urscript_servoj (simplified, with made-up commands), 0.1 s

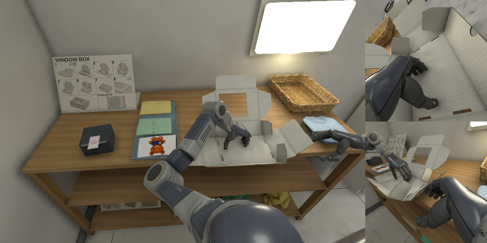R joints 71 33 -44 96 90 -92 -10, 438 -235 852, -10 73 -68, 91 35 24, 60, tips 15 9 125, 21 84 125, 4 84 125, -12 85 121, -28 87 109. L joints 27 64 -64 74 82 -77 -44, 532 44 797, 1 -1 -100, -15 99 -1, 76, tips 15 -1 124, 21 -90 126, 4 -93 125, -12 -92 122, -28 -93 108. Torso joints 435. Base. Camera 11 299 1400, 76 -3 -65, -6 -100 -2
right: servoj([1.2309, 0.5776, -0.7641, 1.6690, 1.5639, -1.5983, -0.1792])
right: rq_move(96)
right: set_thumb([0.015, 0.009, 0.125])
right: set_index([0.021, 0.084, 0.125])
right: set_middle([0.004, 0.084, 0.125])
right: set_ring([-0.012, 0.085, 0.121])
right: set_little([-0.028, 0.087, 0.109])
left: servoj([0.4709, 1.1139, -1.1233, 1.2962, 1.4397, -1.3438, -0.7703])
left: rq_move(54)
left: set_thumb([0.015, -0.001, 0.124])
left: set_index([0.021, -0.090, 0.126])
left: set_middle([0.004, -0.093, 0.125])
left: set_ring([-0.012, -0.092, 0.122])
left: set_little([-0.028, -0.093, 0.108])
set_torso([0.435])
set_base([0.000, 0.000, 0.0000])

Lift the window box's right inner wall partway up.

right: servoj([1.0829, 0.7415, -0.7437, 1.5221, 1.6844, -1.6322, -0.3133])
right: rq_move(94)
right: set_thumb([0.015, 0.010, 0.125])
right: set_index([0.021, 0.085, 0.125])
left: servoj([0.4717, 1.0945, -1.1372, 1.2820, 1.4290, -1.3357, -0.7886])
left: rq_move(92)
left: set_thumb([0.015, -0.012, 0.125])
left: set_index([0.021, -0.086, 0.126])
left: set_middle([0.004, -0.091, 0.125])
left: set_little([-0.027, -0.094, 0.107])
set_torso([0.434])
